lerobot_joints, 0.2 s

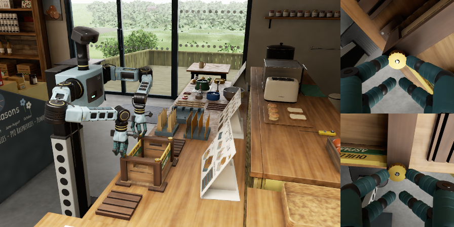R joints 89 72 -102 120 -94 83 -47, 382 -288 953, -8 -1 -100, 8 -100 0, 21, tips 18 -18 131, 19 19 131, -19 10 128, -19 -10 128. L joints 89 12 -102 96 -88 75 44, 394 -41 951, -6 -7 -100, 78 -63 0, 21, tips 18 19 130, 19 -19 131, -19 -9 128, -19 10 129. Torso joints 754. Base. Camera 949 -1544 1676, -22 91 -35, 97 24 0
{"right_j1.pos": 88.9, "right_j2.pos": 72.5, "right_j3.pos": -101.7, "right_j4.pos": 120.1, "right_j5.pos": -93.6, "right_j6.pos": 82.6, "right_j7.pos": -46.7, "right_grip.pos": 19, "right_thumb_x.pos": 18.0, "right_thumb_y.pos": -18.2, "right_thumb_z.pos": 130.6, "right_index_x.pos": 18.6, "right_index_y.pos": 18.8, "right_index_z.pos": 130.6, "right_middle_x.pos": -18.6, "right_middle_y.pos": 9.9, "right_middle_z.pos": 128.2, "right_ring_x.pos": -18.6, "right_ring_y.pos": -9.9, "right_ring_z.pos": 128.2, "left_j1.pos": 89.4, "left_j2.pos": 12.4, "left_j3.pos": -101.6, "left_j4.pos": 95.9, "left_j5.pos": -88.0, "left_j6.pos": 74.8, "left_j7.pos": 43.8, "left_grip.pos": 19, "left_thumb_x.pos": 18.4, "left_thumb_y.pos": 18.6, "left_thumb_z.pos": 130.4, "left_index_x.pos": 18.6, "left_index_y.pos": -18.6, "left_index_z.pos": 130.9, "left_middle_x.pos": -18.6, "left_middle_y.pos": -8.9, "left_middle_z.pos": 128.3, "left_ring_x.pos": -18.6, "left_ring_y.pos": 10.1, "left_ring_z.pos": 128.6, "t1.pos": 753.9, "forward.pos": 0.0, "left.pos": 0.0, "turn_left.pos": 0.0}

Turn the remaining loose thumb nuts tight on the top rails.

{"right_j1.pos": 90.1, "right_j2.pos": 72.7, "right_j3.pos": -102.9, "right_j4.pos": 120.2, "right_j5.pos": -91.7, "right_j6.pos": 79.6, "right_j7.pos": -9.1, "right_grip.pos": 6, "right_thumb_x.pos": 18.1, "right_thumb_y.pos": -12.2, "right_thumb_z.pos": 128.8, "right_index_x.pos": 18.6, "right_index_y.pos": 10.9, "right_index_z.pos": 127.9, "right_middle_x.pos": -18.6, "right_middle_y.pos": 9.8, "right_middle_z.pos": 128.2, "right_ring_x.pos": -18.6, "right_ring_y.pos": -9.8, "right_ring_z.pos": 128.3, "left_j1.pos": 89.4, "left_j2.pos": 12.2, "left_j3.pos": -101.4, "left_j4.pos": 95.8, "left_j5.pos": -86.8, "left_j6.pos": 78.1, "left_j7.pos": 5.2, "left_grip.pos": 6, "left_thumb_x.pos": 18.4, "left_thumb_y.pos": 13.9, "left_thumb_z.pos": 129.0, "left_index_x.pos": 18.6, "left_index_y.pos": -10.6, "left_index_z.pos": 128.3, "left_middle_x.pos": -18.6, "left_middle_y.pos": -9.0, "left_middle_z.pos": 127.8, "left_ring_x.pos": -18.6, "left_ring_y.pos": 10.2, "left_ring_z.pos": 128.1, "t1.pos": 753.3, "forward.pos": 0.0, "left.pos": 0.0, "turn_left.pos": 0.0}
